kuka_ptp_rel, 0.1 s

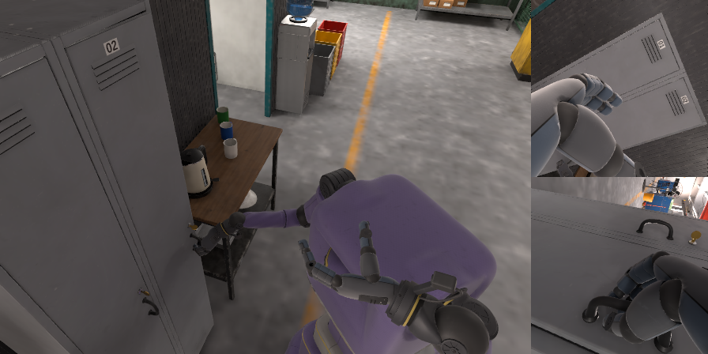R joints 0 24 17 98 35 -38 -81, 501 -494 894, 57 -61 -56, 73 69 -1, 6, tips 17 29 106, 26 50 107, 7 50 107. L joints 98 33 -21 107 91 -70 127, 371 111 1593, -15 -97 17, -95 19 26, 83, tips 17 11 104, 26 -92 107, 7 -92 107. Torso joints 411. Camera 618 353 2018, -33 -67 -67, -90 43 2

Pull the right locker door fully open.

R: GRIP(0.0)
R: SET_thumb({thumb_x 0.0, thumb_y 1.4, thumb_z 0.0})
R: SET_index({index_x 0.0, index_y -1.5, index_z 0.0})
R: SET_middle({middle_x 0.0, middle_y -1.5, middle_z 0.0})
